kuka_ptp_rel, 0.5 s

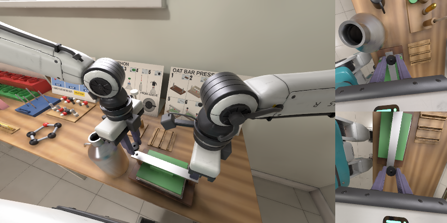R joints 106 21 -93 123 -76 84 -160, 294 -37 147, 0 -1 -100, 99 -14 0, 30. L joints 138 41 -132 132 114 -64 152, 327 176 142, 1 -1 -100, 98 -18 1, 31. Torso joints 328. Base. Head 12 43. Camera 151 18 502, 72 15 -68, 21 -98 0

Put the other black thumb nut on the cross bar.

R: PTP_REL {A1 -0.85, A2 -2.99, A3 -0.12, A4 -1.30, A5 -0.84, A6 -0.46, A7 -2.36}
R: GRIP(19.4)
L: PTP_REL {A1 -0.77, A2 4.25, A3 0.65, A4 1.51, A5 -2.06, A6 -2.52, A7 1.38}
L: GRIP(19.7)
